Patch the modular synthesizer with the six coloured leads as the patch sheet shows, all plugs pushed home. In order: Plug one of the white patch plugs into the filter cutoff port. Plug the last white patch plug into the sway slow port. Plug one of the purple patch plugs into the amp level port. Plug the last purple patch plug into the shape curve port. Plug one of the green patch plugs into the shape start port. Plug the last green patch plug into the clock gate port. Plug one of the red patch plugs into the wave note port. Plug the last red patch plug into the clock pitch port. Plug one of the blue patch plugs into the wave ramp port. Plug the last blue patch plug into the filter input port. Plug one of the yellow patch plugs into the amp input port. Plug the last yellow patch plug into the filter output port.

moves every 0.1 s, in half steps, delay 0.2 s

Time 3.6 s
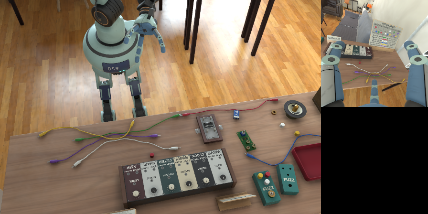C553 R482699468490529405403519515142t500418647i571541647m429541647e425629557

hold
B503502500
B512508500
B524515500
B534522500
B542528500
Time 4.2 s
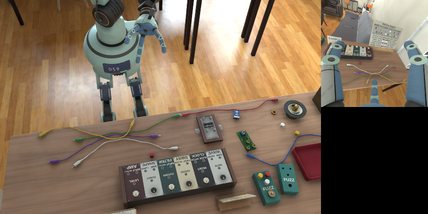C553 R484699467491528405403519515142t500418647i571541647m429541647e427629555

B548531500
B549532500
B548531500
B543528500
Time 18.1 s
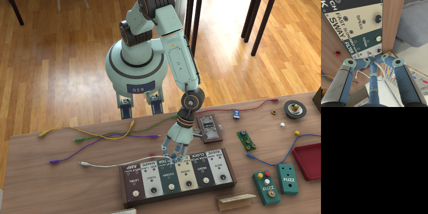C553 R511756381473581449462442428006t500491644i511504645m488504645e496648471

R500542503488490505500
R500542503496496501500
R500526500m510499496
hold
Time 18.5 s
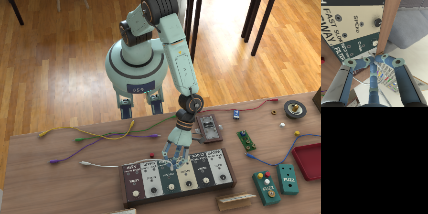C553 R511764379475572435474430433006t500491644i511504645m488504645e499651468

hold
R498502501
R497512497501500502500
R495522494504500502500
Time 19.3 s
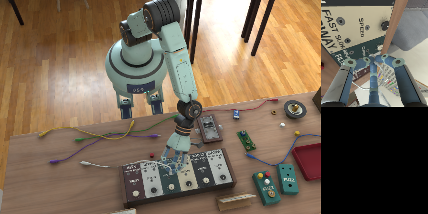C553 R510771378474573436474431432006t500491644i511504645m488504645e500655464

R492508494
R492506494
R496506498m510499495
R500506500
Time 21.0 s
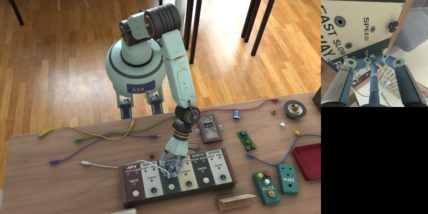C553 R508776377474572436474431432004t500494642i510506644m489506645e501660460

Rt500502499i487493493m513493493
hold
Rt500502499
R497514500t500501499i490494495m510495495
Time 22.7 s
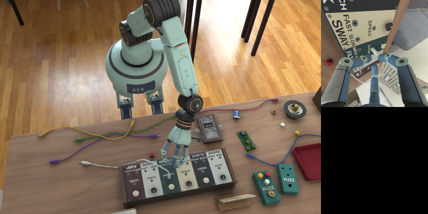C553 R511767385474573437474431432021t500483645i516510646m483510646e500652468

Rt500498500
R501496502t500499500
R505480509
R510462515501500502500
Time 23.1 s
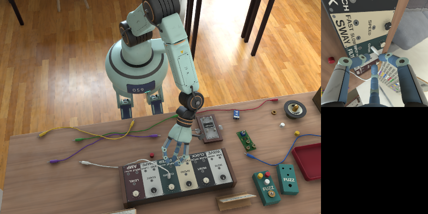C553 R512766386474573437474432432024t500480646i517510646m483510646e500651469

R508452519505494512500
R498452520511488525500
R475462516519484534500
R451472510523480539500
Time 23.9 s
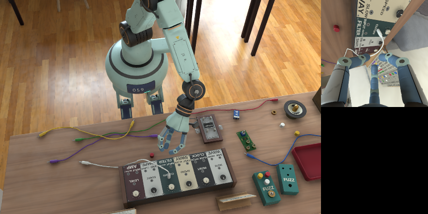C553 R503752392461573445507442419024t500479646i517510646m483510646e495644477

R422500504534480534500
R422500504537480531500
R422500504539478530500
R419500504540478529500
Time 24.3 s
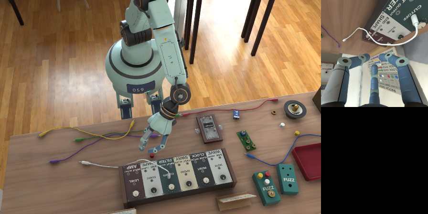C553 R483751392449573455534469411024t500479646i517510646m483510646e491643476

R422500504543478526500
R423500503545478522500
R423502503545478519500
R422504504546476516500
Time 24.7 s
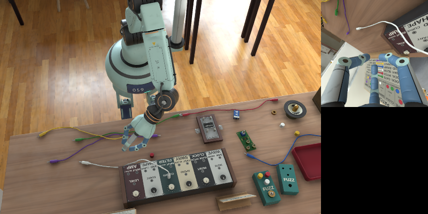C553 R466751394440574469551506414024t500479646i517510646m483510646e486645473

R418510502547476515500
R415518502547478512500
R420528502547478509500
R432534503549476505500
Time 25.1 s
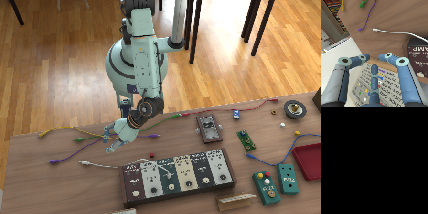C553 R448752395435574484562540432024t500479646i517510646m483510646e481647468

R450538503549476502500
R464546501547476499500
R476560502540480497500
R480572501531484497500
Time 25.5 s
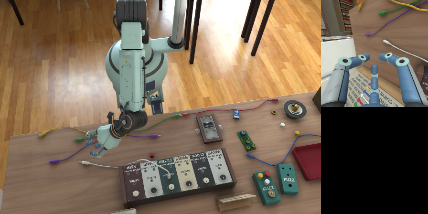C553 R433759396433575501569562463024t500479646i517510646m483510646e476654460

R484582500520490499500
R489586502
R494572502
R500554503
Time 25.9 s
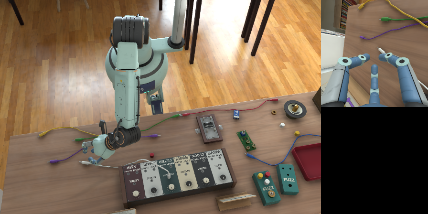C553 R428775397434574511573567487024t500479646i517510646m483510646e473665450

R500530500
hold
hold
hold
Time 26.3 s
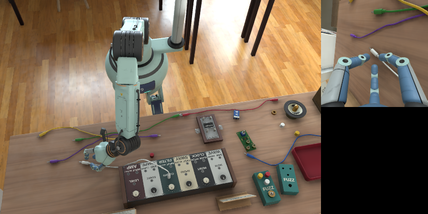C553 R428787397434574511573567488024t500479646i517510646m483510646e473673444

R483518504
R467534507500498500500
R468534506
R478524505
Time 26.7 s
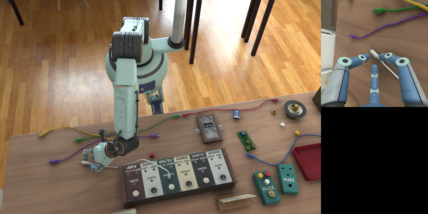C553 R425789398434574511573567488024t500479646i517510646m483510646e472673444

R487518503
R491514502
Ri501502501m498502501
R496508501i502504502m498504502
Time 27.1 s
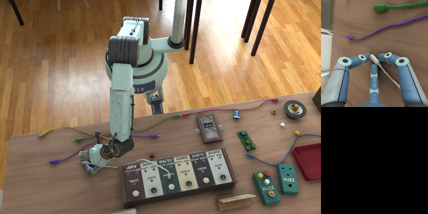C553 R421794398434574510573567488022t500479646i517508645m483508645e469677442

Ri503505502m497506502
Ri503506503
Rt500504500i499503502m502503502
R497510500i498502502m502502502
R497514500t500504500i497501501m503501501
R497516503t500504500i497501501m503501501
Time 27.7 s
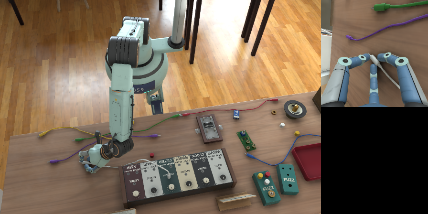C553 R421794399434574510573567488020t500480646i516507645m484507645e469677442

R497516503t500504501i497503502m503502502
Rt500502500i502506502m499506502
R496514501t500502498i498504500m502505500
Rt500505497i495503499m505503499
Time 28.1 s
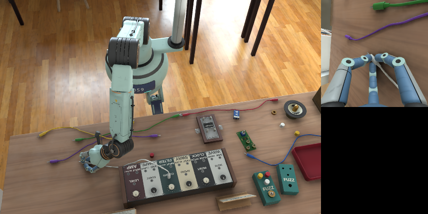C553 R421795398434574510573567488011t500484647i512502644m487501645e469678442

Ri495503499m505503499
hold
hold
R496488501500500497500
R496460501499502493500
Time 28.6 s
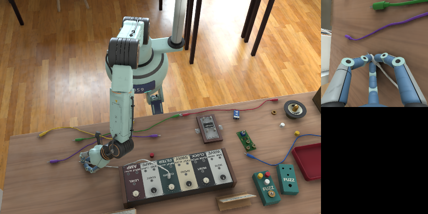C553 R421795398434574510573567488010t500484646i512501644m488501644e469678441

R497426500497508481500i495500498m505501498
R503402500495514470500t500502499i494499498m506499498
R520388499493516464500t500503499i493498497m508498497
R541384496492518462500t500503498i491498496m509497496
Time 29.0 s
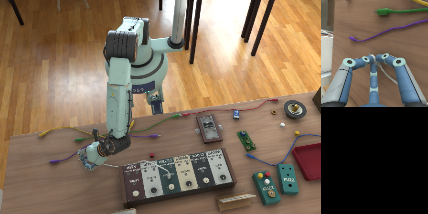C553 R420787399439578511577562485008t500489645i512504645m488505645e467671446

R561392495490518464500
R580400495489518462500
R595424495486518459500i491498496
R610446493484520456500
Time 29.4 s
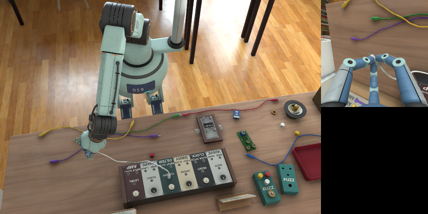C553 R429763398463592511588538471006t500491643i512504645m489504645e466654460

R618472494484520456500
R627490494481522456500m509498496
R630500495479520457500
R628500496479518460500
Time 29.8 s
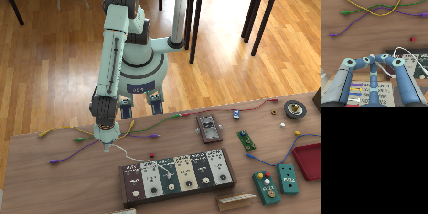C553 R452751397493600502590507456006t500491643i511504645m488504645e469646469

R628500496479518463500
R628502496477520464500m509499495
R628506496477518467500
R626510497478516469500t500500501
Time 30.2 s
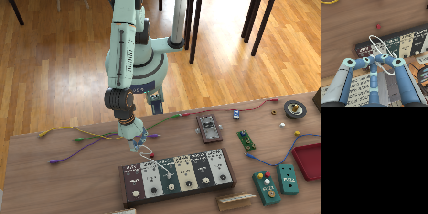C553 R481751395521597485580474446006t500491643i511504645m488504645e473642475

R614516498478514471500m509499496
R597522499479514473500
R559526502481512477500t500500499
R528532502483512480500
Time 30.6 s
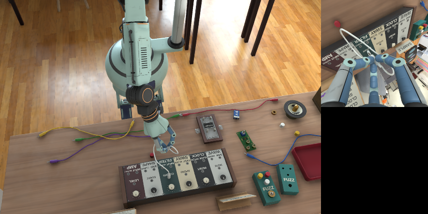C553 R508753393538586465564448443006t500491644i511504645m489504644e479641478

R510542502487510485500
R501550502489506491500
R499550498492504494500
R499544498
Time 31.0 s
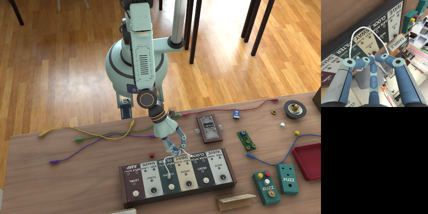C553 R516760392546575452551433446006t500491643i511504645m489504644e481643474

R498528501
hold
hold
Ri490498495
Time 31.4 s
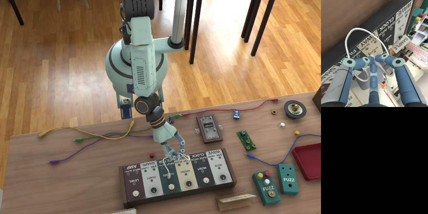C553 R516769392547571448548430447006t500491643i511504645m489504644e481648467

R502502499
R507514496t500500501
R512526495
R509522492
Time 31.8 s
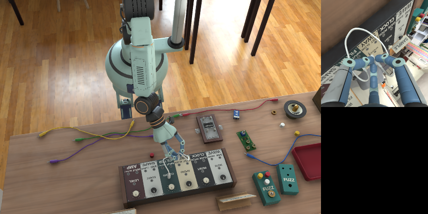C553 R516769392547571448548430447006t500491643i511504645m489504644e482648467

R505514490500500497500m510499496
R502508490
R501506492500500500500
R499506496
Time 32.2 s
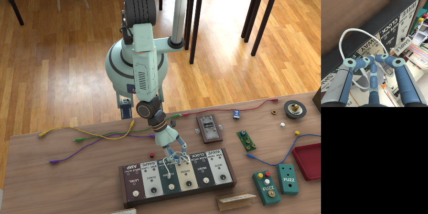C553 R518773391548571449548430447006t500491644i511504644m488504645e483652463

R500508500
R500510500
R501510502
hold
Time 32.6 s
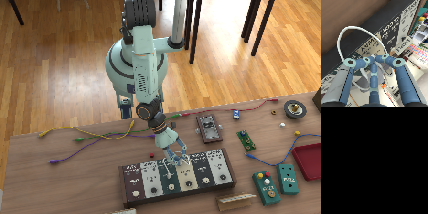C553 R518774390548571448548430447006t500491644i511505644m489505645e483653462

Rt500501499i492496496m508495496
hold
hold
R498500501
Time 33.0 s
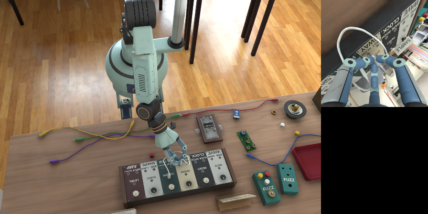C553 R518774390548571448548429448007t500491644i511506645m489507645e483653461

R498494501
R500490500
R500488500m509498496
R500492500
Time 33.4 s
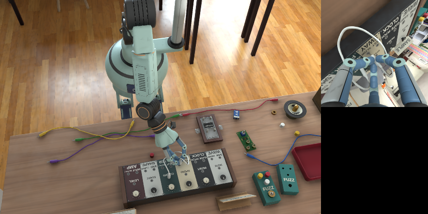C553 R518774390548571449548430447006t500492643i511505644m488504645e483652462

hold
hold
R501502502483500496500
R500502503469500495500
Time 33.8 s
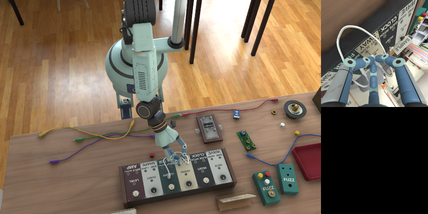C553 R518772390548571449548430447006t500491643i511504644m488504645e483651463

R494502500475500495500
R496500498m508499496
hold
hold
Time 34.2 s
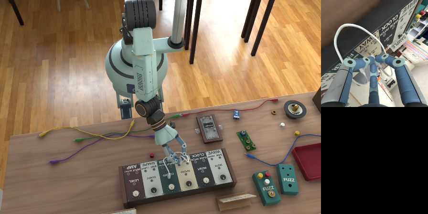C553 R518772390550561439546421459006t500491643i511504644m488504645e483654461

Ri492499497
hold
hold
hold
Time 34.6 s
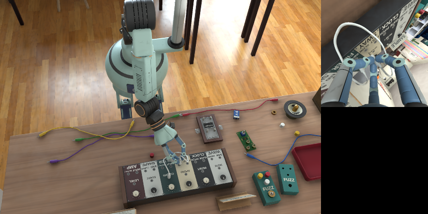C553 R518772390550561438545421459006t500491643i511504644m488504645e483654461

hold
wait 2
R498504504509500498500
R497506508519500497500
R497508503
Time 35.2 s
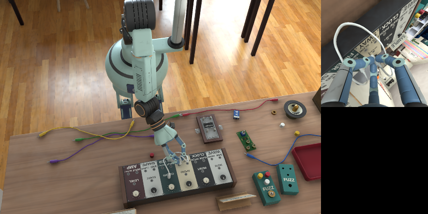C553 R518772390550561439545421458006t500491643i511504645m488504645e483654461

R499508496504500499500
R501508492
R502506490
R502508496m508499497
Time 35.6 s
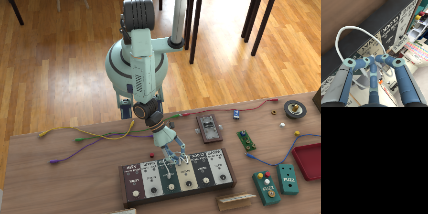C553 R517774390551565444544424452006t500491643i511504645m488504645e482654460

R500508500m508499497
R500508500t500497501i496498498m505500498
R502508499m505500498
hold
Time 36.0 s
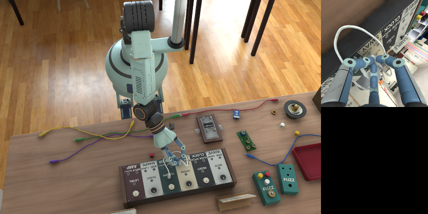C553 R517775389551565444544424452006t500492643i510506645m488505645e482655459

Rt500500501m506498498
Rt500501500i494496497m507497497
Rt500502499m508497496
R500504500t500502499
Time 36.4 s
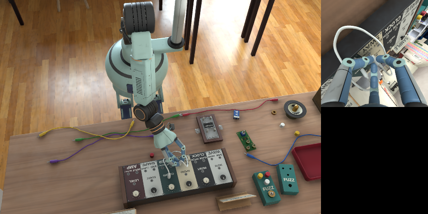C553 R518775389551565444544424452008t500490644i511507645m488506646e482655459

R500508500i493496496
R500512500t500501500
R500512500
hold
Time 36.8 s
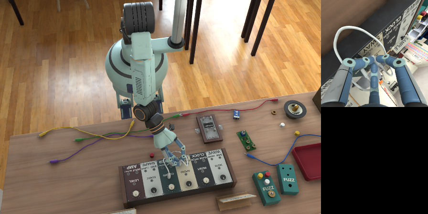C553 R517776389551565444544424453007t500491643i511507645m489506645e482656459

hold
R502514499
R502518499
R502516499
